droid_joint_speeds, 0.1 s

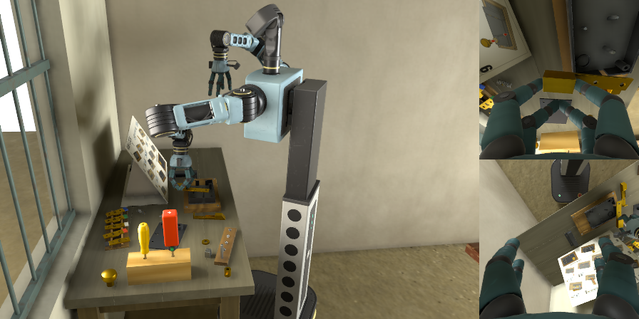R joints 123 47 -88 124 123 -98 -10, 325 -127 423, 0 0 -100, 0 100 0, 112, tips 19 -66 131, 19 66 131, -19 66 131, -19 -66 131. L joints 87 50 -118 122 -108 78 -84, 339 216 102, -7 21 -98, -94 -34 0, 37, tips 19 26 130, 19 -27 131, -19 -5 129, -19 5 130. Torso joints 805. Base. Camera -387 1404 830, 34 -85 -40, -92 -38 2

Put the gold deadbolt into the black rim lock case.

[0.00, 0.00, 0.00, 0.00, 0.00, 0.00, 0.00, 0.00, 0.000, 0.000, 0.000, 0.000, 0.000, 0.000, 0.000, 0.000, 0.000, 0.000, 0.000, 0.000, 0.00, -0.53, 0.01, 0.02, -0.17, 0.05, -0.62, 0.80, 0.000, 0.000, 0.000, 0.000, 0.000, 0.000, 0.000, 0.000, 0.000, 0.000, 0.000, 0.000, 0.000, 0.000, 0.000, 0.00]
